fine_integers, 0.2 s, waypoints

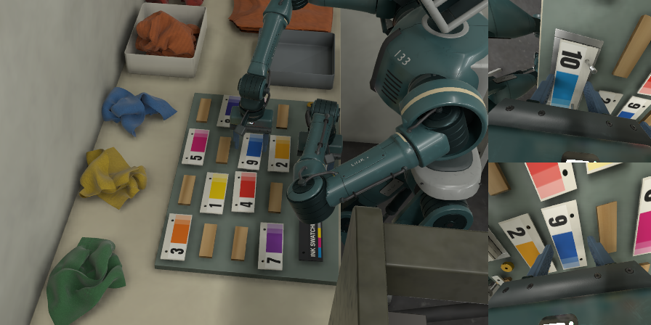R 448 -51 50, 0 -1 -100, 100 -9 0, 66. L 273 41 54, 1 0 -100, 100 -6 1, 57. Base. Camera 439 1240 1334, 1 -69 -72, -100 -4 2
44850,-5138,5016,23191,21091,-95,6604,27312,4143,5440,22869,21500,141,5704,0,0,0

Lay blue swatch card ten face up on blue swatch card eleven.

44842,-4938,3616,23277,21148,-122,6604,27320,4117,5511,22929,21503,178,5204,-65,-10,0
